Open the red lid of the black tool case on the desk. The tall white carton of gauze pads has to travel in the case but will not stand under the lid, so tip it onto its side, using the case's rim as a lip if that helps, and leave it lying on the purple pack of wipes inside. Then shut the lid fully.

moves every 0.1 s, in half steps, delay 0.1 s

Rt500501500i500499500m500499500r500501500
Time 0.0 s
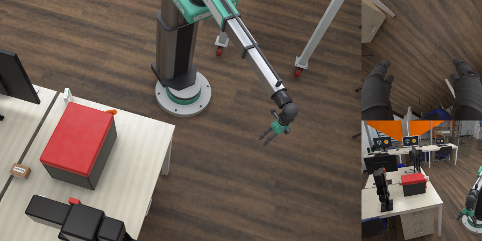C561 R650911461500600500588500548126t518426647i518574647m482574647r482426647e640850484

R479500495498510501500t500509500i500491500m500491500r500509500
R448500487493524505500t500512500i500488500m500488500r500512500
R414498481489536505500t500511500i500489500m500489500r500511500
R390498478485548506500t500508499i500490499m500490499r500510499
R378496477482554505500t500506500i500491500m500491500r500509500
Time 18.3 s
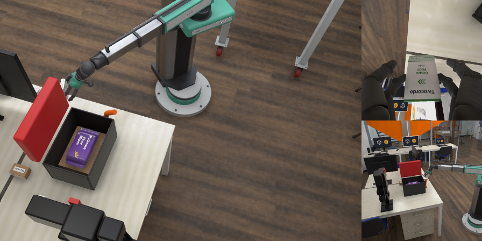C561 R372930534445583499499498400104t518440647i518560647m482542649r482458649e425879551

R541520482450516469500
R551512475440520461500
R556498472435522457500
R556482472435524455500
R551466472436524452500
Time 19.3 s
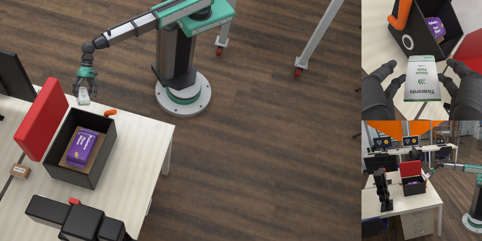C561 R399916518493560420431439461104t518440647i518560647m482542649r482458649e424879580

R541402457444512443500
R540400446449510440500
R533406424454510437500
R522420405463512438500
R501454385479514449500
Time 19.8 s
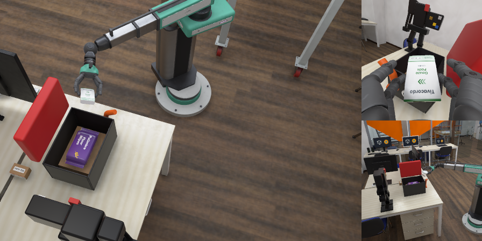C561 R409890502503517401403477493104t518440647i518560647m482542649r482458649e427879579

R486488374495518460500
R476518373508520473500
R474540377520522484500
R470556382529524492500
R474562392532524497500
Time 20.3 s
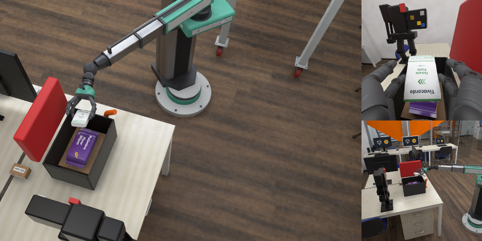C561 R403893468489521403401506513104t518440647i518560647m482542649r482458649e428879549

R488556404531520503500
R499550421529516504500
R502556453530508499500
R499562481533502492500
R498556494532500490500
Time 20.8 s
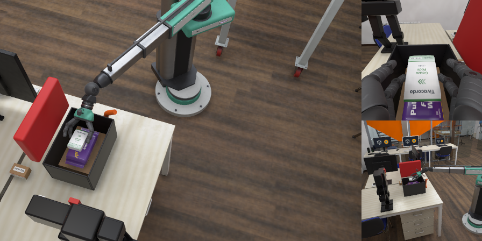C561 R400909448476548415404500527104t518440647i518560647m482542649r482458648e431879520

R498546494529500492500
R497536495523502494500
R498530497518500495500
R499524498514500495500
R500518500511500498500
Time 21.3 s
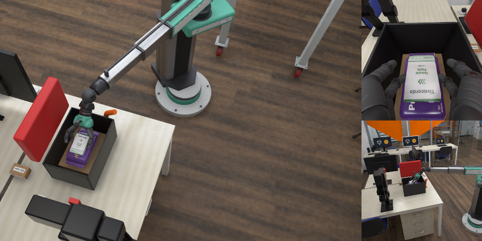C561 R400920447480567429404500527104t518440647i518560647m482542649r482458649e428879511

R501512502506500498500
R500508500503500498500
R500504500
hold
hold
Rm500493500r500507500
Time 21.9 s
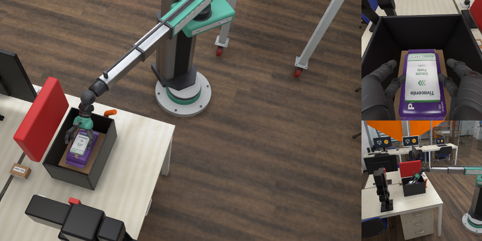C561 R400922447481570432404500528104t518440647i518560647m482543649r482458649e428879509

Rm500498500r500502500
Rt500499500i500501500m500501500r500499500
Rt500497500i500503500m500502500r500498500
Rt500496500i500504500m500503500r500497500
Rt500495499i500505500m500504500r500496500
Rt500493499i500510500m500518499r500481499
R500490500t500498500i500507500m500518499r500481499e502490499
R500474500t500501500i500502500m500514498r500486498e502474499
R500460500i500496499r500494498e500462500
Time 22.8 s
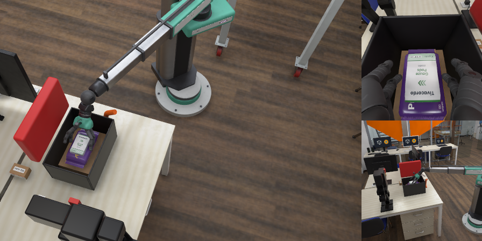C561 R400922447481570432404500528122t518432646i518571647m482558649r482442648e428879509

R500456500t500502500i500494500e500458500
R500458500e500458500
R500470500e502470499
Ri500499500
hold
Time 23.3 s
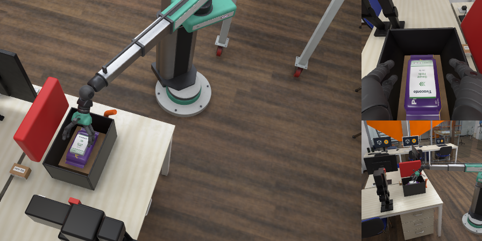C561 R400911447481570432404500528114t518435646i518565647m482563647r482436647e428868509

hold
hold
R501498504t500501500r500501500
R506492530492498491500t500510500i500491500m500492500r500510500
R512482560483494482500t500512500i500489500m500489500r500512500
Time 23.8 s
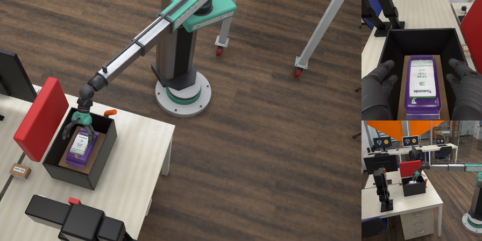C561 R400911448481570431404501527112t518436646i518564647m482563647r482437647e428868509

R517470588477492477500t500510500i500489500m500489500r500512500
R521460602472490473500t500506500i500489500m500489500r500512500
R523452608469488473500t500504500i500489500m500489500r500512500
R523448608471486476500t500505500i500489500m500489500r500512500
R517450607473486482500t500507500i500489500m500489500r500512500
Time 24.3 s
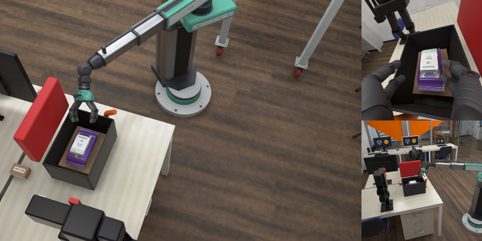C561 R406900474503553415405529515080t518450646i518546647m482546647r482456646e423868539

R506450608475486488500t500508500i500488500m500488500r500512500
R487454606476488497500t500509500i500488500m500488500r500512500
R468458599476490504500t500509500i500488500m500488500r500512500
R443460587478494510500t500512500i500488500m500487500r500512500
R422464570479498515500t500512500i500487500m500487500r500512500
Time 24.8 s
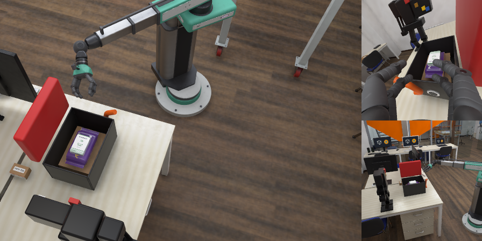C561 R403887502515531406406534497050t518463646i518529647m482529647r482474647e417868572

R407466552480504516500t500512500i500487500m500488500r500510500
R395464538481506518500t500512500i500494500m500494500r500505500
R390464524481508518500t500512500i500495499m500495499r500504500
R388464513481510518500t500503499i500493498m500493498r500506498
R391462497479510519500t500509496i500482493m500482493r500517493
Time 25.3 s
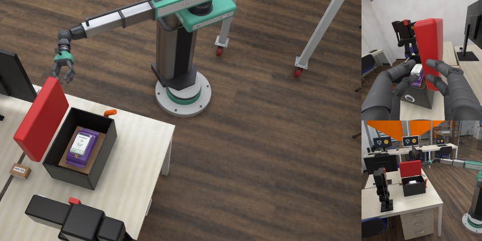C561 R376877514507515401402517496018t518482647i518516647m482515647r482485647e396868586

R394460480480508521500t500502499i500498499m500497499r500503499
R406460451481506518500t500509498i500493497m500492497r500508497
R420460429480506514500t500498503i500509504m500508503r500492503
R444466422484504508500t500498501i500502501m500502501r500498501
R469474427488504503500t500497502i500507503m500507503r500493503
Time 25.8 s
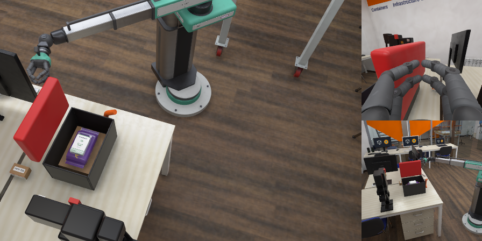C561 R350866502499497400400501501006t518487646i518509645m482509645r482491645e374868577

R509484450493502500500m500504501
R547492473496500501500
R562484484493500500500
R564478483488500501500
R576474477488500501500
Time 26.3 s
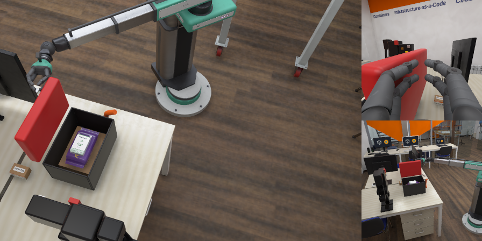C561 R357861492499489401400500502011t518486646i518514647m482514646r482486647e378868566

R591474474488500501500
R599480471490500500500
R603490471r500497500
R608502470502502499500
R609512469507502500500r500496500
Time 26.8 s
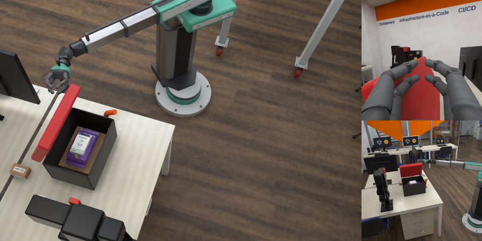C561 R382857485499481402400500501012t518486647i518514647m482514646r482488646e400868560

R609526469513500498500
R607540468521500498500
R602556472527500501500r500497500
R597568472534500501500
R590580475540500499500r500498501
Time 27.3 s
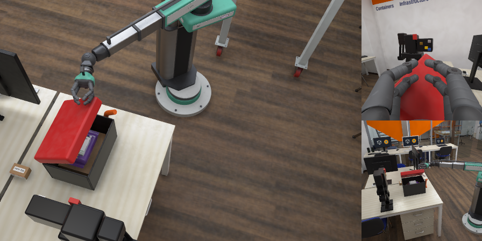C561 R411868476499500400400500501012t518486647i518514647m482514646r482485646e427868555

R576588477543500500500
R556582483540500499500r500499501
R541572486536500500500
R528554491529500500500r500501500
R515538494522500500500
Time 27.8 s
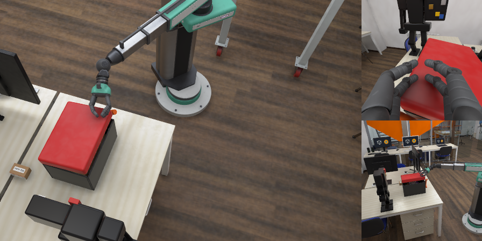C561 R428889471498535406400500502012t518486647i518514647m482514646r482484647e445868548

R509526496514500500500
R508520497510500500500
R504516499507500500500
R503514501507498500500
R502512499
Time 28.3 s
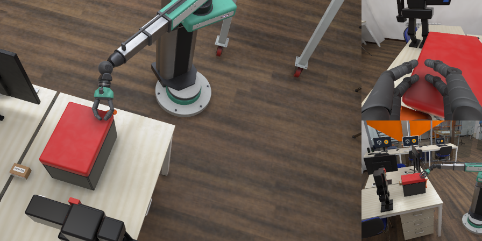C561 R430895471498545411400500502012t518486647i518514647m482514646r482486646e447868544

hold
hold
hold
R500506500
R500508500503500501500r500497501
hold
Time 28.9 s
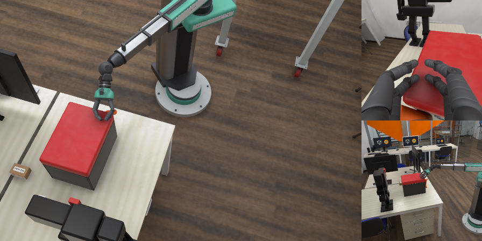C561 R430896470499546411400500502012t518486647i518514647m482514646r482487646e447868544

Rm500501501
Rr500497502
hold
R500500500500500500500t500496500i500505500m500506501r500492502
R498486501493500500500t500487500i500513500m500516500r500481501
R499466503481500501500t500480500i500521500m500528499r500470499
R500442514471500500500t500476500i500525500m500527499r500472498
R499430527464500500500t500474500i500527500m500525500r500476499
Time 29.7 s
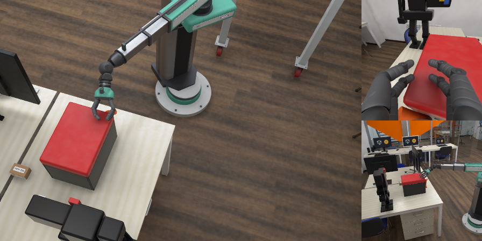C561 R430893471498540408400500502035t518473647i518525647m482528647r482471648e448868546

R500424543462500502500t500474500i500528500m500524500r500478500
R501424558464500500500t500473499i500528499m500525500r500477500
R500436570468500500500t500478500i500523500m500522500r500479500
R500450575474500501500t500487500i500515499m500515499r500486499
R500468560484500501500t500495500r500493500
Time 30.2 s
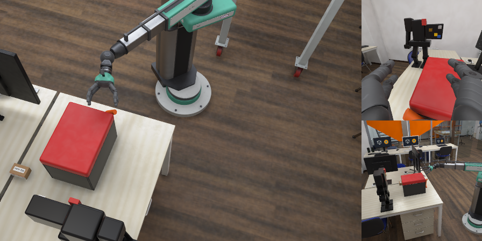C561 R431874483498509400400500502119t518432647i518567647m482568647r482433647e449868562

R503480539491500501500t500498500r500498500
R501492519i500501500
hold
hold
hold
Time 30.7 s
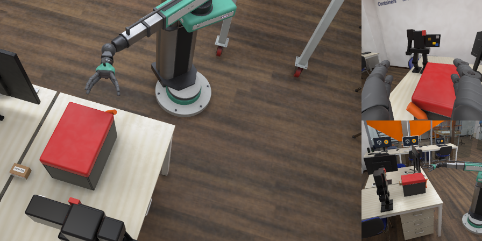C561 R431869493498501400400499502126t518426647i518574647m482574646r482426647e450868572

R500498500
hold
hold
R500500500
hold
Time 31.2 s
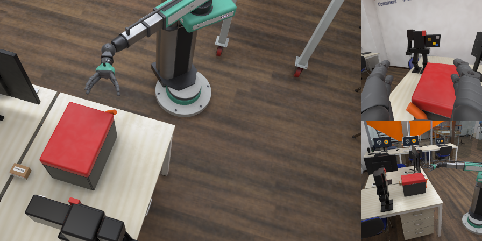C561 R431869493498501400400499502126t518426647i518574647m482574646r482426647e450868572

hold
hold
hold
hold
hold
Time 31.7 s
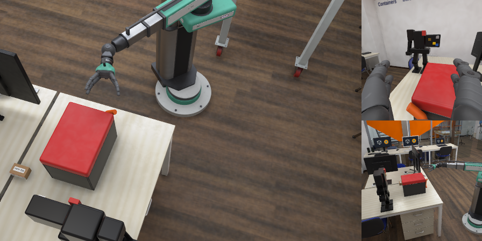C561 R431869493498501400400499502126t518426647i518574647m482574646r482426647e450868572

done
